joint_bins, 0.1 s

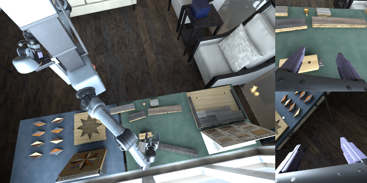R joints 49 134 -50 131 -40 44 -89, 287 -438 341, 35 45 -82, 56 -80 -21, 94. L joints 56 111 -140 76 -69 39 86, -247 587 90, -50 -61 -61, -78 63 1, 79. Torso joints 433. Base. Camera -97 688 1331, -18 -37 -91, -86 51 -4

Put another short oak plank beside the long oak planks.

129 131 126 129 128 129 126 255 129 128 124 128 130 128 128 214 128 142 131 121
